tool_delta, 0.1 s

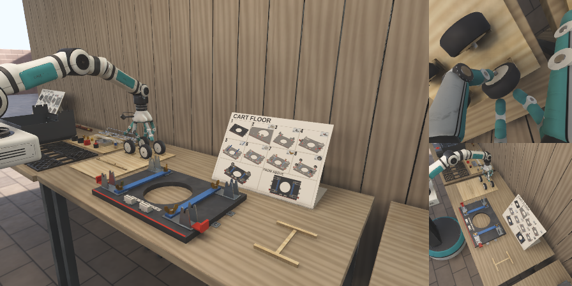R -386 385 1428, 0 100 -1, 60 0 80, 43, tips 0 -30 146, 110 -36 131, 17 24 146, -17 24 146, -113 -37 129. Base. Camera 464, 0 28 96, 100 -1 0

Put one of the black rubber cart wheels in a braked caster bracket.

R500499504500501500501t500500500i503499497m500500500r500500500l500501500 B500500500
